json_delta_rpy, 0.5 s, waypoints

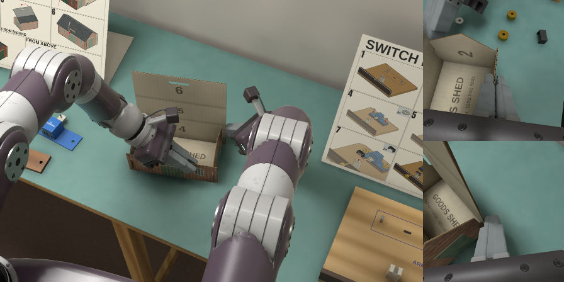R 622 -41 911, 34 65 -68, 89 -47 0, 0. L 505 18 923, 6 -68 -73, -100 -8 -1, 6. Base. Camera -139 -263 2082, 52 18 -84, 30 -95 -3

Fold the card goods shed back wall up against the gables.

{"right": {"position": {"x": -15.8, "y": -2.1, "z": -0.7}, "rotation": {"roll": 0.0, "pitch": 0.2, "yaw": 0.3}}, "left": {"position": {"x": -0.5, "y": 0.0, "z": -1.9}, "rotation": {"roll": 0.0, "pitch": 0.3, "yaw": -0.3}, "grip": 0.00}}
